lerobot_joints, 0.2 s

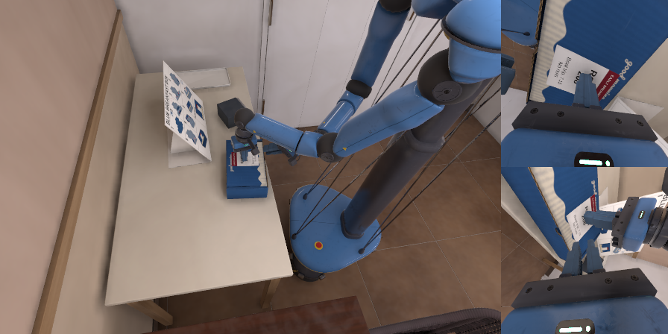R joints -58 -7 96 -55 -73 157, 428 11 135, 82 -17 -55, 57 8 82, 14. L joints -23 21 71 0 -92 -44, 526 24 90, 1 0 -100, 92 39 0, 0. Torso joints 776. Base. Camera 463 743 1002, 3 -59 -80, -100 -8 3
{"right_j1.pos": -57.6, "right_j2.pos": -6.5, "right_j3.pos": 96.4, "right_j4.pos": -54.8, "right_j5.pos": -72.8, "right_j6.pos": 157.2, "right_grip.pos": 15, "left_j1.pos": -23.2, "left_j2.pos": 21.5, "left_j3.pos": 71.0, "left_j4.pos": 0.0, "left_j5.pos": -92.3, "left_j6.pos": -43.9, "left_grip.pos": 0, "t1.pos": 775.6, "forward.pos": 0.0, "left.pos": 0.0, "turn_left.pos": 0.0}

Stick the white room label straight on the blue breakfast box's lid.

{"right_j1.pos": -57.2, "right_j2.pos": -6.3, "right_j3.pos": 96.1, "right_j4.pos": -54.7, "right_j5.pos": -72.5, "right_j6.pos": 157.0, "right_grip.pos": 15, "left_j1.pos": -23.2, "left_j2.pos": 21.9, "left_j3.pos": 69.1, "left_j4.pos": 0.0, "left_j5.pos": -91.2, "left_j6.pos": -43.9, "left_grip.pos": 0, "t1.pos": 775.0, "forward.pos": -0.1, "left.pos": -0.1, "turn_left.pos": 0.0}
